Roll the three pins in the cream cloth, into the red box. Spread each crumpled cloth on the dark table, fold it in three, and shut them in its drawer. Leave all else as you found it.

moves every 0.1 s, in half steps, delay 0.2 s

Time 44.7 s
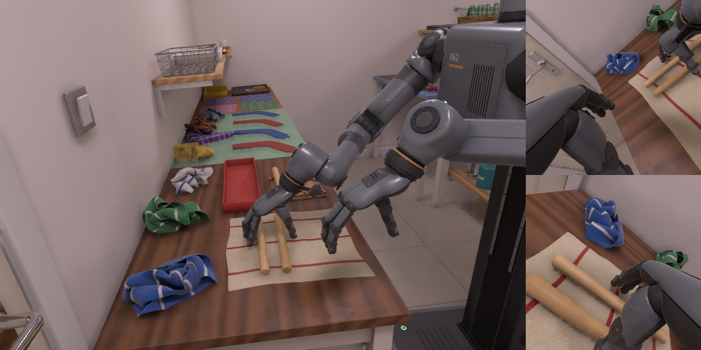C524 R496626436501600500400501493096t517491623i529603625m506603625r482602621e575583512 L537592384500600500600500504096t517513622i529394623m506393625r482393621e633537328

R500504502
hold
hold
Rt500504501i500499500m500499500r500499500
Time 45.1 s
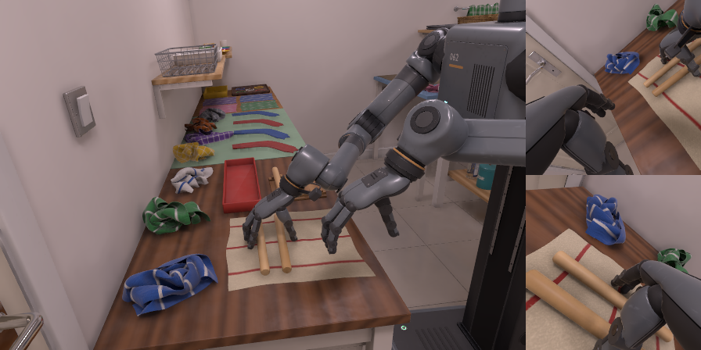C524 R496628436501600500400501493096t517491623i529603625m506603625r482602621e575583512 L537592384500600500600500504096t517513622i529394623m506393625r482393621e633537328

R498500500t500510501i499493500m500493500r501494500
Rt500514501i499488500m500488500r501489500
R498500500500502500500t500511500i499489500m500488500r501489500
R498500500t500509500i499489500m500488500r501489500
R496498500t500510500i499489500m500488500r501489500
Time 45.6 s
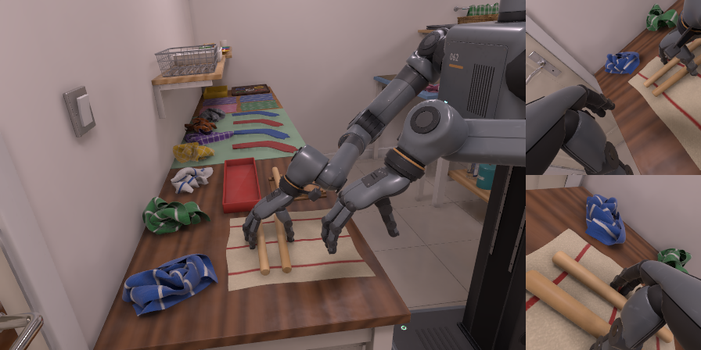C524 R496628436501600500400501493078t517501624i528595625m506596625r483596621e575583511 L537592384500600500600500504096t517513622i529394623m506393625r482393621e633537328

Rt500511500i499490500m500488500r501489500
R498500500i499489500m500489500r501489500
R498500500t500500499i500499500m500499500r501493500
R496500500t500503499i500497499m500498499r500495500
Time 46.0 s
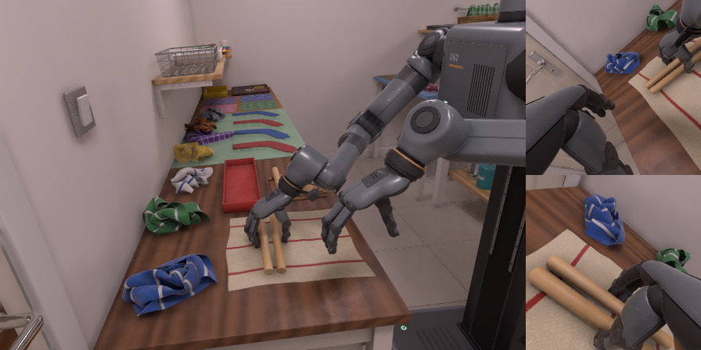C524 R496628436501600500400501493051t517513624i527581625m506580625r484581621e575583511 L537592384500600500600500504096t517513622i529394623m506393625r482393621e633537328

R496500500t500504499i500497499m500498499
Rr500495499
R498500500500500502500t500504500m500498500r500498499
R496500500t500504500i500497500m500498500
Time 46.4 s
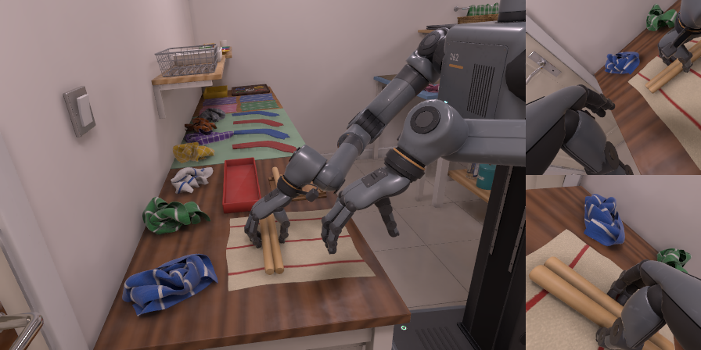C524 R495628436501600500400501493042t517517623i526575624m506575624r485574621e575582511 L537592384500600500600500504096t517513622i529394623m506393625r482393621e633537328

R496500500t500505500
Rr500500501
R498500500r500500501
R496500500i500498500r500499500
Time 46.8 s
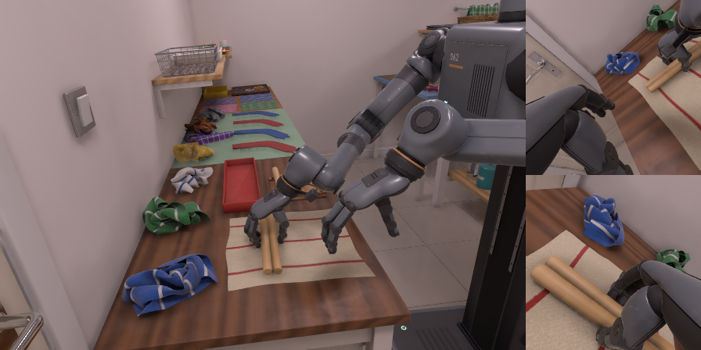C524 R494628436500600500400500493041t517517624i526574624m506574624r485573621e575582510 L537592384500600500600500504096t517513622i529394623m506393625r482393621e633537328

Rr500498499
R498500500
Rr500499500
hold
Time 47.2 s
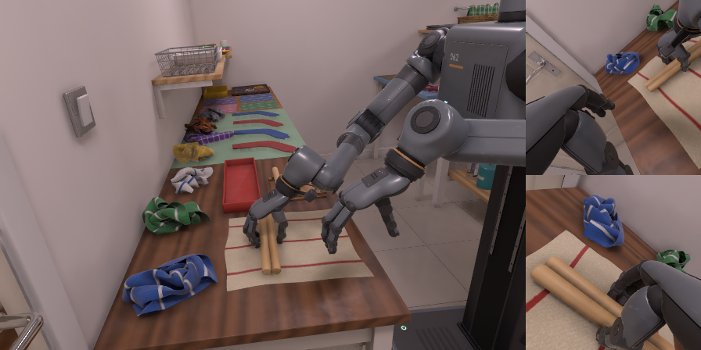C524 R494628436500600500400500494041t517517624i526574625m506574624r485573621e574582510 L537592384500600500600500504096t517513622i529394623m506393625r482393621e633537328

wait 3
Rt500503500i500499500
Rt501500500i500499500m500499500r500499500
Rt500499500i500501500m500501500r500501500
Rt500498500i500502500m500502500r500502500
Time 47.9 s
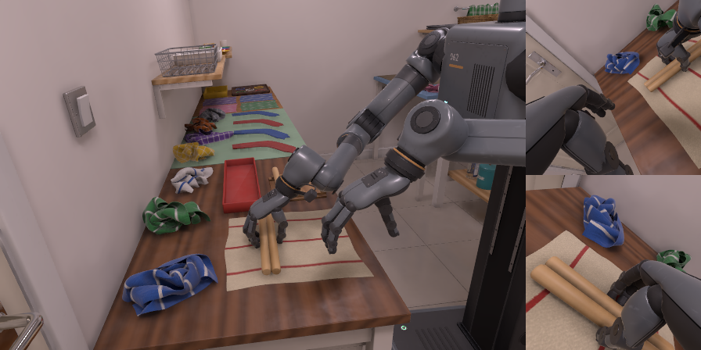C524 R494628436500600500400500493041t517517624i526574625m506574624r485573621e574582510 L537592384500600500600500504096t517513622i529394623m506393625r482393621e633537328

Rt500498500i500503500m500503500r500503500
Rt500497500i500503500m500504500r500504500
Ri500505500m500505500r499507500
hold
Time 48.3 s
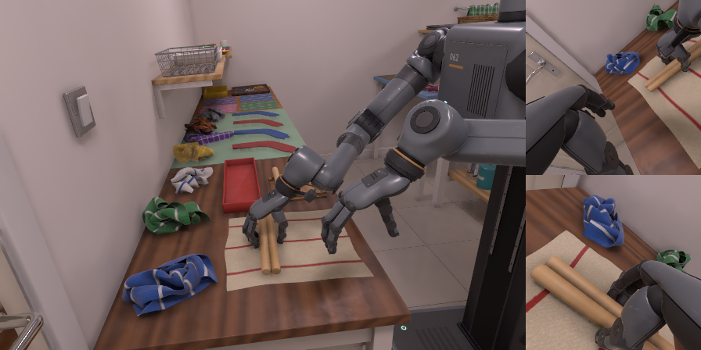C524 R494628436500600500400500493046t517514624i526576625m506576624r485575621e574582510 L537592384500600500600500504096t517513622i529394623m506393625r482393621e633537328

hold
hold
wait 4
R500490500
R500480500
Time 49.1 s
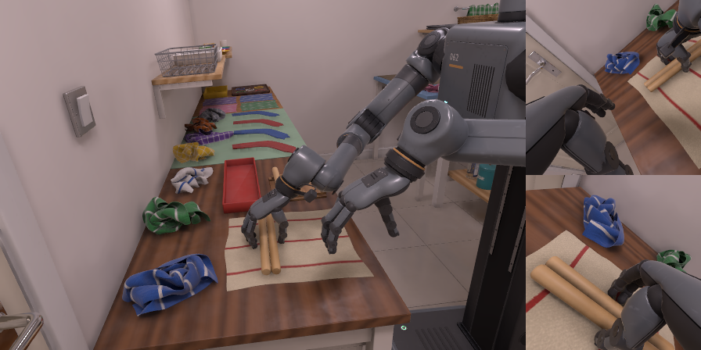C524 R494628436500600500400500493052t517512624i527581625m506581624r484581621e574582510 L537592384500600500600500504096t517513622i529394623m506393625r482393621e633537328

R500472502e490490508
R500472502500498500500
R500474502
R500478500
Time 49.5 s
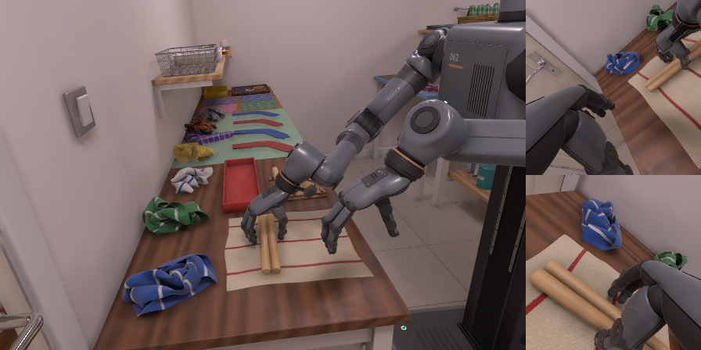C524 R494625436500600500400500493052t517512624i527581625m506581624r484581621e573581511 L537592384500600500600500504096t517513622i529394623m506393625r482393621e633537328

R500486500
R500494500
hold
hold
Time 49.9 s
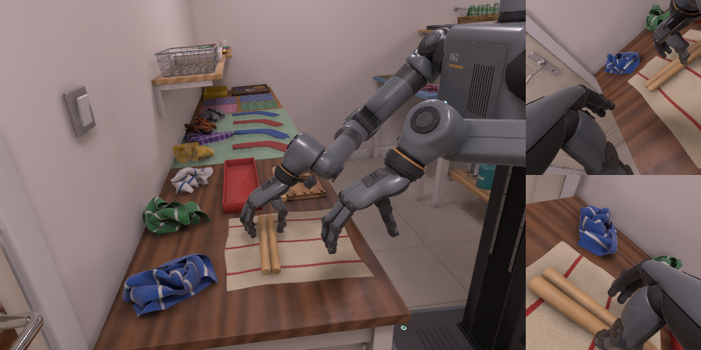C524 R494620436500600500400500492052t517512624i527581625m506581624r484581621e572580512 L537592384500600500600500504096t517513622i529394623m506393625r482393621e633537328

R503494518t500504500i500497500m500498500r500497500
R504486536t500507500i500495500m500495500r500495500
R506482548i500495500r500495500
R506482552t500505500i500495500m500495500r500495500
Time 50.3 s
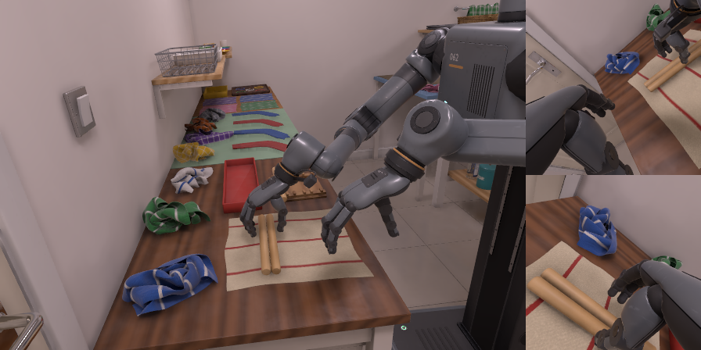C524 R494619436500600500400500492052t517512624i527581625m506581624r484581621e573580513 L537592384500600500600500504096t517513622i529394623m506393625r482393621e633537328

R505482556t500502500i500498500m500499500
R507482560t500505499i500497499m500499500
R509482564t500501500i500499500
R509484568502500498500t500504499i500497500m500498500e516496553
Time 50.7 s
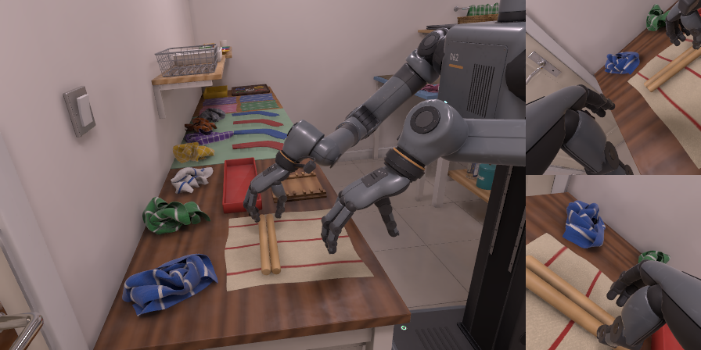C524 R495615448500600500400500492039t517520624i526574625m506575624r485574621e575582522 L537592384500600500600500504096t517513622i529394623m506393625r482393621e633537328

R509488570t500499500i500500501e518494555
R509490572i500501500
R511496575i500501500
R510498579
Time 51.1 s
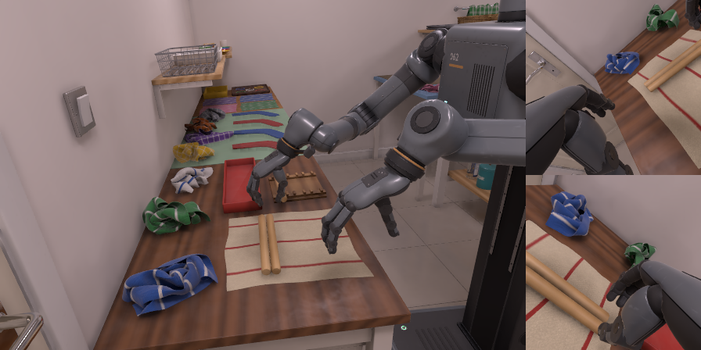C524 R497612463500600500400500492034t517523623i526572625m506573624r485574621e579581534 L537592384500600500600500504096t517513622i529394623m506393625r482393621e633537328

R512500589
R514502595
R516504595
R516504595e547480562
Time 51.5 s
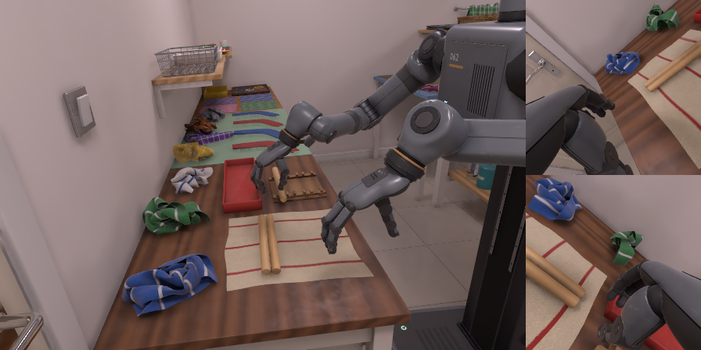C524 R499611480500600500400500492036t517521623i526573625m506573624r485574621e587581546 L537592384500600500600500504096t517513622i529394623m506393625r482393621e633537328

R514504589
R512504579
R511506565
R508508552
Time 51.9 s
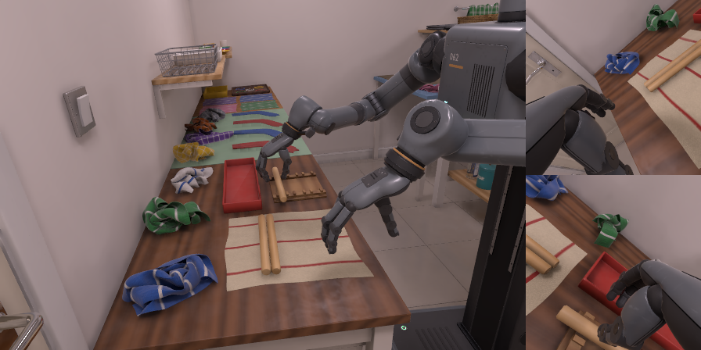C524 R502612501500600500400500492036t517521623i526573625m506573624r485574621e597578559 L537592384500600500600500504096t517513622i529394623m506393625r482393621e633537328

R504508536
R503512522
R504522510
R502528502
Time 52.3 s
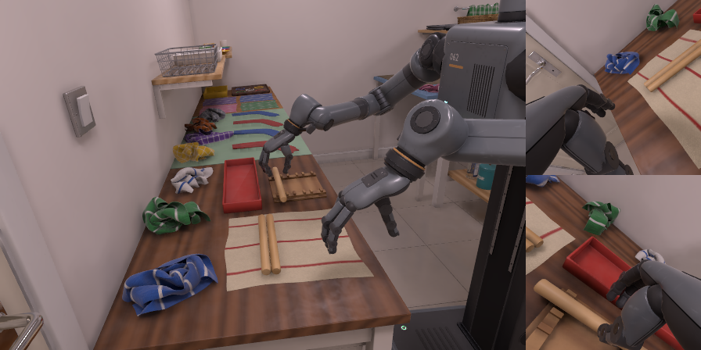C524 R504613512500600500400500492036t517521623i526573625m506573624r485574621e604575565 L537592384500600500600500504096t517513622i529394623m506393625r482393621e633537328

R500522500
hold
hold
hold
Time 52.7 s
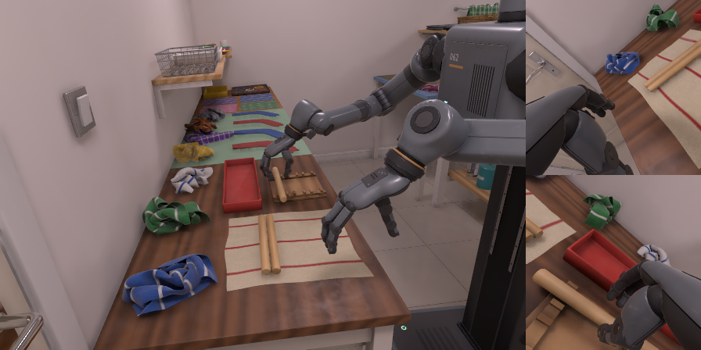C524 R505618514500600500400500492036t517521623i526573625m506573624r485574621e605576564 L537592384500600500600500504096t517513622i529394623m506393625r482393621e633537328

R500502500
R500506500
R502510500
R502512498
R500512498
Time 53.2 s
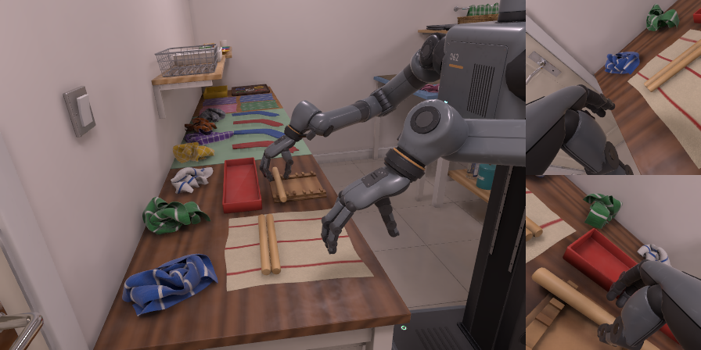C524 R504619514500600500400500492036t517521623i526573625m506573624r485574621e606576564 L537592384500600500600500504096t517513622i529394623m506393625r482393621e633537328

R500512500
R500512502500502500500
R500512500
R500510500
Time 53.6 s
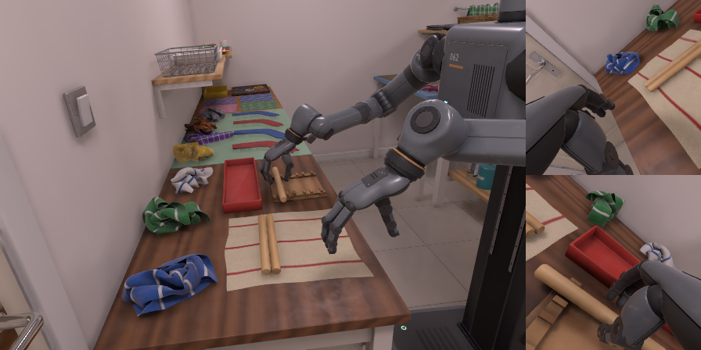C524 R505622513500600500400500492036t517521623i526573625m506573624r485574621e606577564 L537592384500600500600500504096t517513622i529394623m506393625r482393621e633537328

R500510500
R500508500
R500504500
hold
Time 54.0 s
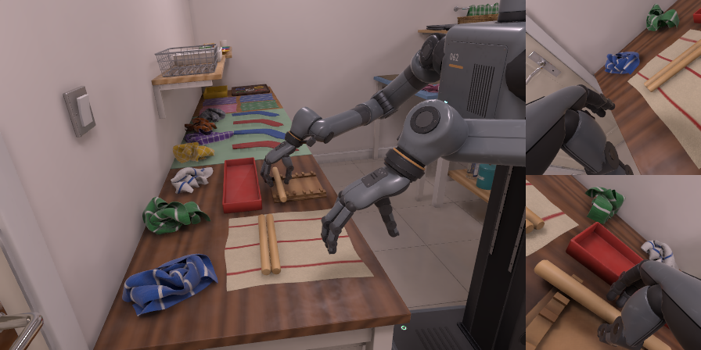C524 R505624513500600500400500493036t517521623i526573625m506573624r485574621e606578563 L537592384500600500600500504096t517513622i529394623m506393625r482393621e633537328

hold
Rt500504500i500495500m500496500r500495500
Rr501494500
Rt500504500i499494500m500495500r501494500
Rt500504500i499494500m500496500r501494500
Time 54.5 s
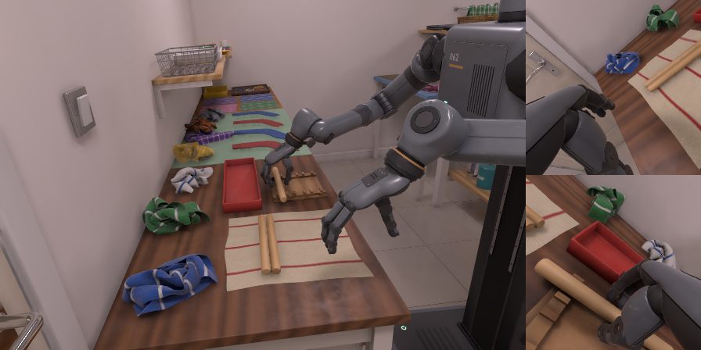C524 R505625513500600500400500493034t517522623i526572625m506572624r485573621e606578563 L537592384500600500600500504096t517513622i529394623m506393625r482393621e633537328

Ri499494500m500496500r501494500
Rt500503500i499494500m500495500r501494500
Rt500503500i499494500m500495500r501494500
Rt500499500i500499499m500495500r500499499
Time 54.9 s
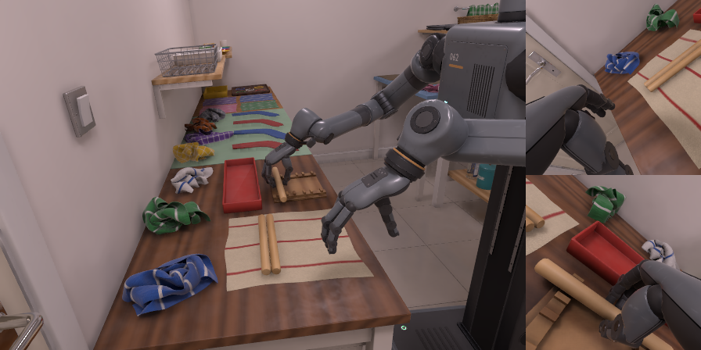C524 R505625513500600500400500493023t517526623i525565625m506567624r486565621e606578563 L537592384500600500600500504096t517513622i529394623m506393625r482393621e633537328

Ri500500499m500495500
Rt500503499i500497499m500501500r500498499
Rt501511498i499493499m500500499r500499500
Rt501516497i499490498m500498499
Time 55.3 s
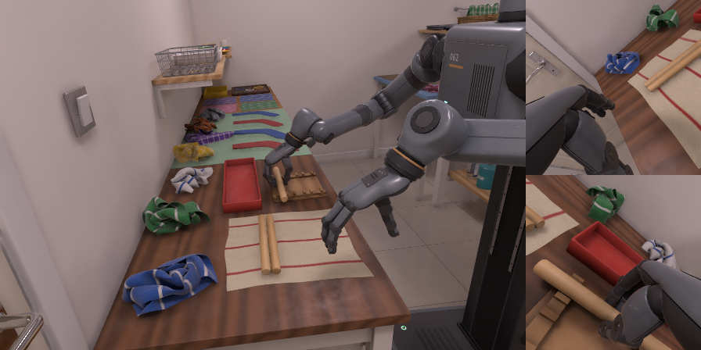C524 R505625513500600500400500493020t517525624i525561625m506561625r486562621e606578563 L537592384500600500600500504096t517513622i529394623m506393625r482393621e633537328

Rt501518496i499490497m500496499r500498499
Ri499489496m500496498r500497499
Rm500495498
hold
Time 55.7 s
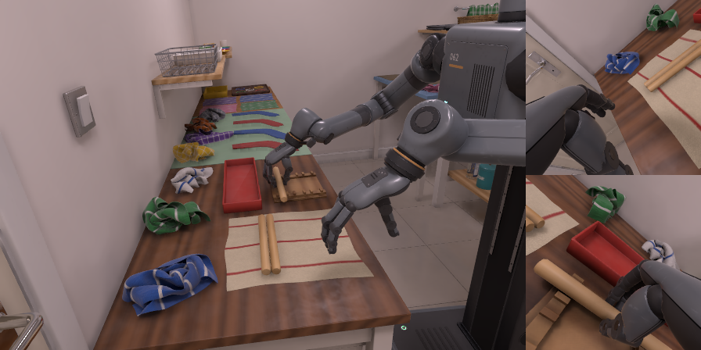C524 R505625513500600500400500493017t517528624i525560625m506562625r486561621e606578563 L537592384500600500600500504096t517513622i529394623m506393625r482393621e633537328

Rt502517495
hold
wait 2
R500480500
R500462498
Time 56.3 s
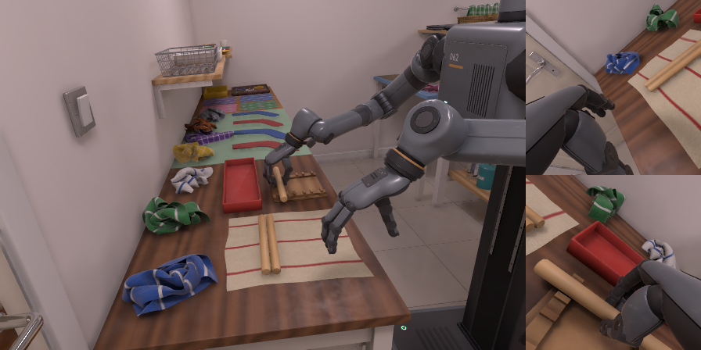C524 R505625514500600500400500493017t517527624i525560625m506561624r486561621e606578563 L537592384500600500600500504096t517513622i529394623m506393625r482393621e633537328

R500452498
R500454498500498500500
R500466496
R498478492
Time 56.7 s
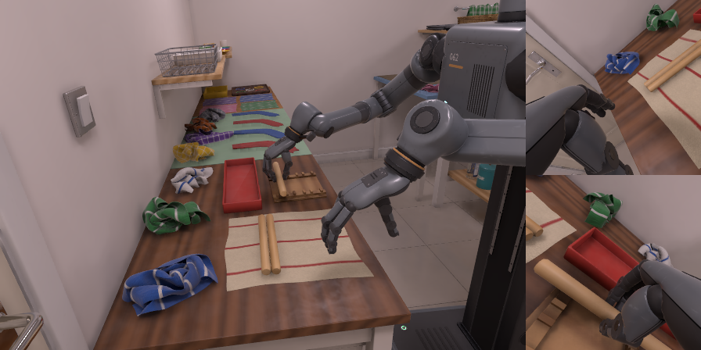C524 R505620513500600500400500493017t517527624i525560625m506561624r486561621e606577564 L537592384500600500600500504096t517513622i529394623m506393625r482393621e633537328

R497486482
R497488472
R496490460e479504487
R494492450e471508479
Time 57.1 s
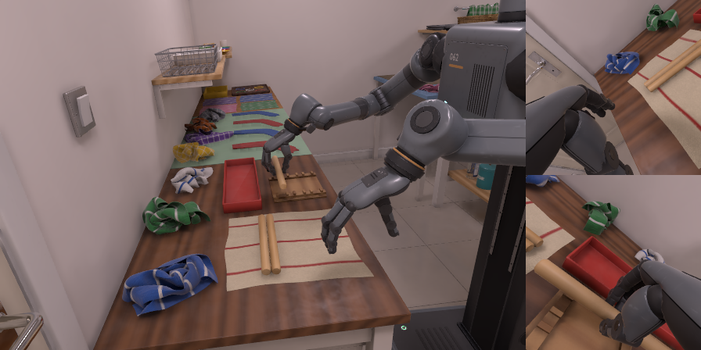C524 R504613511500600500400500492017t517527624i525560625m506561624r486561621e604576564 L537592384500600500600500504096t517513622i529394623m506393625r482393621e633537328

R491494440500502502500e467514469
R491494430e464516462
R490492421
R490494417
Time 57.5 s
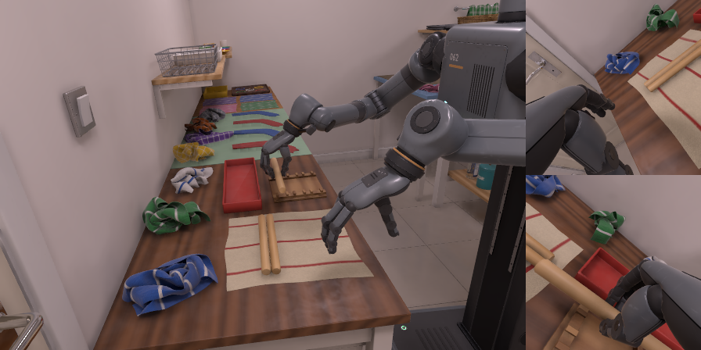C524 R503611503500600500400500492017t517527624i525560625m506561624r486561621e598578559 L537592384500600500600500504096t517513622i529394623m506393625r482393621e633537328

R490496417
R490496417
R489496423i499489496m500497499
R489498427498500500500
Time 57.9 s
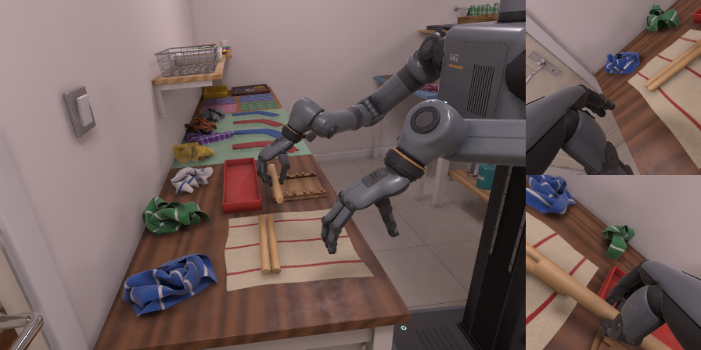C524 R501610483500600500400500493017t517527624i525560625m506561624r486561621e589581549 L537592384500600500600500504096t517513622i529394623m506393625r482393621e633537328

R489500425
R489502423e466496444
R489504423e467492442
R488506419e469492439
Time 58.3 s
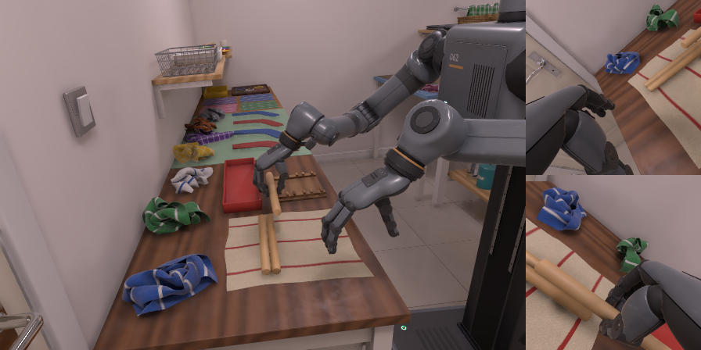C524 R498610467500600500400500493017t517527624i525560625m506561624r486561621e581582536 L537592384500600500600500504096t517513622i529394623m506393625r482393621e633537328

R487508423
R489508429
R491508438500502500500
R492510448
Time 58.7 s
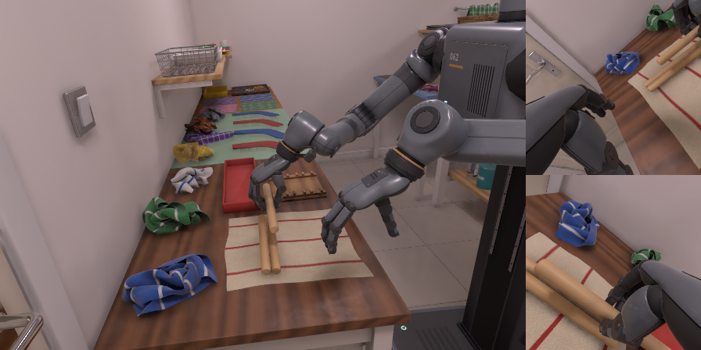C524 R496611450500600500400500493017t517527624i525560625m506561624r486561621e574580524 L537592384500600500600500504096t517513622i529394623m506393625r482393621e633537328

R494512462
R495512474
R499516484
R500522494
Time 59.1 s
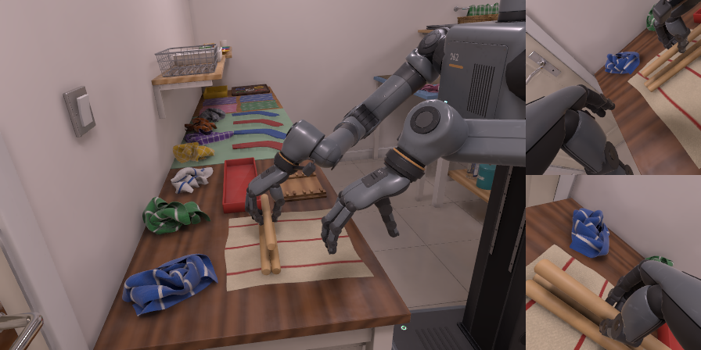C524 R494613439500600500400500494017t517527624i525560625m506561624r486561621e571579513 L537592384500600500600500504096t517513622i529394623m506393625r482393621e633537328

R500532500
R500536500
R502524500
hold
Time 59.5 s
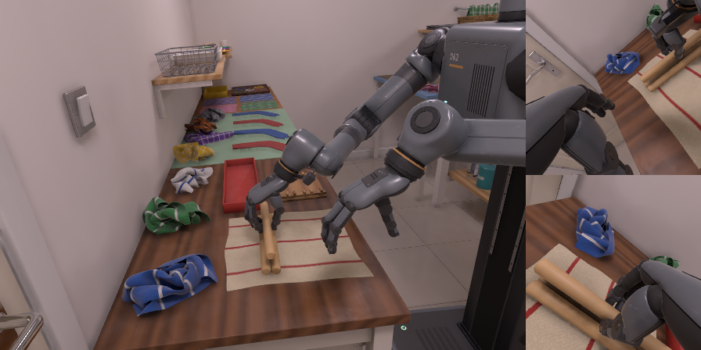C524 R493618436500600500400500494017t517527624i525560625m506561624r486561621e572580511 L537592384500600500600500504096t517513622i529394623m506393625r482393621e633537328

hold
R500500502
hold
hold
R500502500
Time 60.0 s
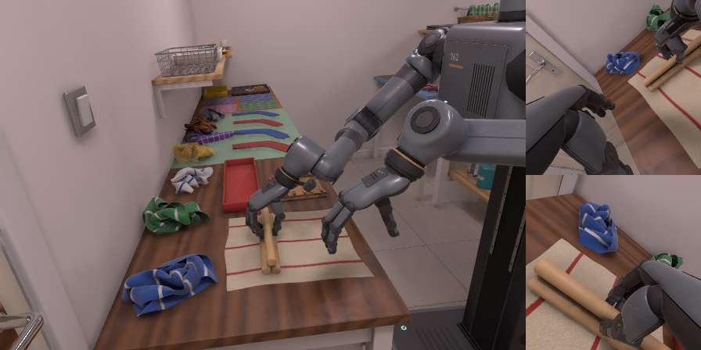C524 R494622436500600500400500494017t517527624i525560625m506561624r486561621e573580511 L537592384500600500600500504096t517513622i529394623m506393625r482393621e633537328

hold
R500502500
R500502502
hold
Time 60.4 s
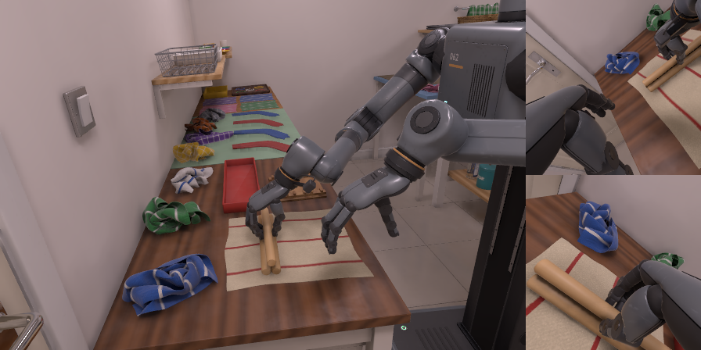C524 R493622436500600500400500494017t517527624i525560625m506561624r486561621e573581511 L537592384500600500600500504096t517513622i529394623m506393625r482393621e633537328

R500502500
R500502500
R502502500
R502504502
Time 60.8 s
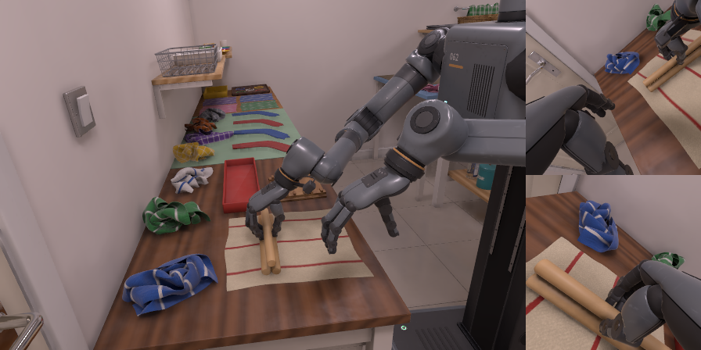C524 R493623436500600500400500494017t517527624i525560625m506561624r486561621e573581511 L537592384500600500600500504096t517513622i529394623m506393625r482393621e633537328

hold
R500500500
hold
hold
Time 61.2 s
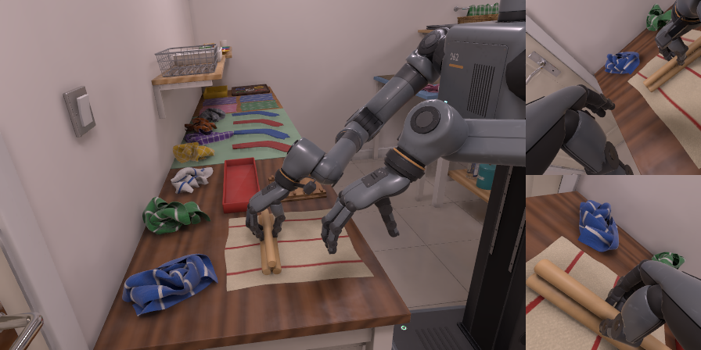C524 R494623436500600500400500494017t517527624i525560625m506561624r486561621e573581511 L537592384500600500600500504096t517513622i529394623m506393625r482393621e633537328

hold
hold
hold
Rt503516496m500498499
